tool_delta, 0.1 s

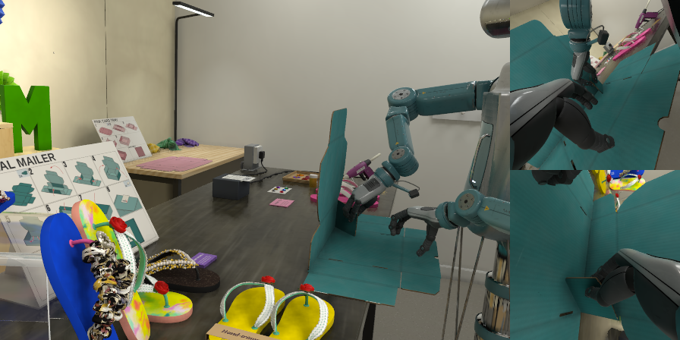R 305 379 1301, -29 87 41, -82 -1 -57, 0, tips 15 39 123, 22 51 126, 6 50 124. L 419 387 1127, -22 92 34, 54 40 -74, 68, tips 15 -6 124, 21 -88 125, 4 -88 125. Base. Camera 1337, 1 19 98, 100 -4 0

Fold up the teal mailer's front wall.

R503497510501501500500t505533482i496473485m499491495 L511522486516504509500t500500500i500499500m500500500 B500500500
